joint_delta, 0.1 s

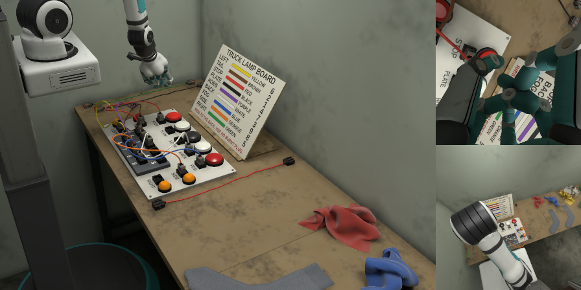R joints -19 36 137 -23 -22 65, 460 176 165, 37 28 -89, 88 -42 24, 18, tips 0 -23 151, 25 -10 108, -4 -6 133, -12 16 145, 20 6 93. Torso joints 876. Base. Camera -132 -1307 894, 42 73 -54, 87 -49 1

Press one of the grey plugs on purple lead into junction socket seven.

R496606483420317486501t500500500i500500501m500499499r501501500l499500501 B500500500
